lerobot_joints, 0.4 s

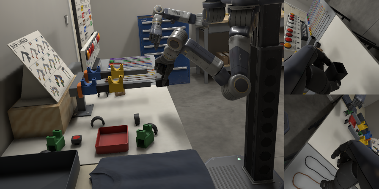R joints 88 77 -74 89 114 -92 -92, 403 -382 200, 26 0 -97, 0 100 0, 38, tips 15 10 125, 15 83 125, 7 44 74, -10 40 66, -21 39 60. L joints 57 40 -52 110 71 -99 -69, 434 189 156, 34 0 -94, 0 100 0, 17, tips 16 -24 124, 15 -68 126, 6 -45 63, -10 -43 56, -22 -42 51. Torso joints 575. Base. Camera 575 1466 560, -3 -94 -34, -99 6 -8
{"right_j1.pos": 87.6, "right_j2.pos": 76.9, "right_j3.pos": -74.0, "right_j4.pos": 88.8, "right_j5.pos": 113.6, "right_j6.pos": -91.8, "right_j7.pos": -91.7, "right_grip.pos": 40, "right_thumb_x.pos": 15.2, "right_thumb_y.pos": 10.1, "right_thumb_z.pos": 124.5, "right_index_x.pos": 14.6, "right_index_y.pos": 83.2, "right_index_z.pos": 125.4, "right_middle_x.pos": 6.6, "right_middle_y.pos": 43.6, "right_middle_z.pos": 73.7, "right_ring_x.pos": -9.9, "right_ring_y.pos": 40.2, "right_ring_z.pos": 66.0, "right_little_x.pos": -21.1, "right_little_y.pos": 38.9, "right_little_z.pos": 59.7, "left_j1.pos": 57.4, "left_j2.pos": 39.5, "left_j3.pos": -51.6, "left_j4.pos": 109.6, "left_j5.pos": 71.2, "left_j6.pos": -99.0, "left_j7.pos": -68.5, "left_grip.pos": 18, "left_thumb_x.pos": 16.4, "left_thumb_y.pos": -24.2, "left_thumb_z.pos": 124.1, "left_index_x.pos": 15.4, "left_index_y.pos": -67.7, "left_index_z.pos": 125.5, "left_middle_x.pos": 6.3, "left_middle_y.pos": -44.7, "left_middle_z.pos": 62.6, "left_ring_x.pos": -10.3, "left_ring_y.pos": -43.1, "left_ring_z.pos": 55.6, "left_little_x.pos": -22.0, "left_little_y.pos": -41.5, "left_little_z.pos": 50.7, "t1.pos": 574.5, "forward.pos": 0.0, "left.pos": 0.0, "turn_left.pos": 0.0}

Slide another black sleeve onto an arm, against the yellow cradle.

{"right_j1.pos": 87.6, "right_j2.pos": 76.9, "right_j3.pos": -74.0, "right_j4.pos": 88.8, "right_j5.pos": 113.7, "right_j6.pos": -91.8, "right_j7.pos": -91.7, "right_grip.pos": 40, "right_thumb_x.pos": 15.2, "right_thumb_y.pos": 10.3, "right_thumb_z.pos": 124.5, "right_index_x.pos": 14.6, "right_index_y.pos": 83.3, "right_index_z.pos": 125.4, "right_middle_x.pos": 6.6, "right_middle_y.pos": 43.9, "right_middle_z.pos": 73.0, "right_ring_x.pos": -10.0, "right_ring_y.pos": 40.3, "right_ring_z.pos": 65.8, "right_little_x.pos": -21.6, "right_little_y.pos": 39.5, "right_little_z.pos": 59.8, "left_j1.pos": 55.8, "left_j2.pos": 40.6, "left_j3.pos": -51.0, "left_j4.pos": 107.3, "left_j5.pos": 71.3, "left_j6.pos": -97.6, "left_j7.pos": -69.2, "left_grip.pos": 2, "left_thumb_x.pos": 17.1, "left_thumb_y.pos": -39.1, "left_thumb_z.pos": 120.2, "left_index_x.pos": 17.4, "left_index_y.pos": -52.5, "left_index_z.pos": 121.6, "left_middle_x.pos": 6.3, "left_middle_y.pos": -44.8, "left_middle_z.pos": 62.5, "left_ring_x.pos": -10.1, "left_ring_y.pos": -42.5, "left_ring_z.pos": 55.7, "left_little_x.pos": -21.4, "left_little_y.pos": -41.0, "left_little_z.pos": 51.1, "t1.pos": 574.5, "forward.pos": 0.2, "left.pos": 0.2, "turn_left.pos": 0.0}
